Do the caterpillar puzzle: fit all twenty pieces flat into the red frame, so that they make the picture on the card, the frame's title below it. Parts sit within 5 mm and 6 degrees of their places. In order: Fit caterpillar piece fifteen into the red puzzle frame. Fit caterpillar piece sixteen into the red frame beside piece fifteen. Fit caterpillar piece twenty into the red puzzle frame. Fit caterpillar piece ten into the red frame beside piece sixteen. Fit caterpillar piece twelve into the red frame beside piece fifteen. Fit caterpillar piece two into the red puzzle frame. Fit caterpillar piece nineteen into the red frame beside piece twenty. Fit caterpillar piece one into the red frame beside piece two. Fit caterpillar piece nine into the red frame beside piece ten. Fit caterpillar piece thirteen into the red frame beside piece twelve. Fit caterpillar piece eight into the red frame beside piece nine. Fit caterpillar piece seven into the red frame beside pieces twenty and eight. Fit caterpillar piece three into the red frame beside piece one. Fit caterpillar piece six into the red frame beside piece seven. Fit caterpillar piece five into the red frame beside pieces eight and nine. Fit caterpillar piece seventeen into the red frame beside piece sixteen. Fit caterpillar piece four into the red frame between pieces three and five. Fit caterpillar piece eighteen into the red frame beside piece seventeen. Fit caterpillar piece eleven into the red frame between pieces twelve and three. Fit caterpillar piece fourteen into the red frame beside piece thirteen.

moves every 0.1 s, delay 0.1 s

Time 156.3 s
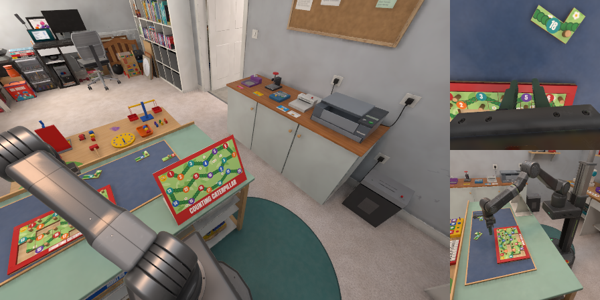C543 R320676375500600499574501567025e380569324 E462544

R504505554500505500500
R503508546500504500500
R503510534501503500500
R502513522
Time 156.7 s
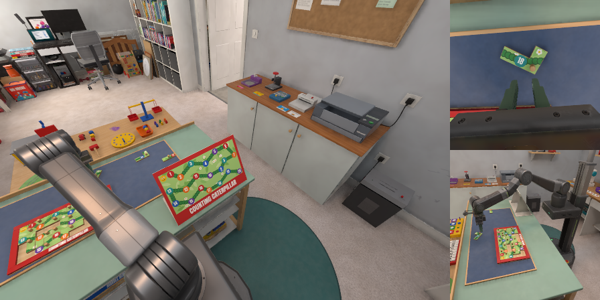C543 R321678396500600499578500562025e381583335 E462544

R501511512
R501507506
R500503502
hold
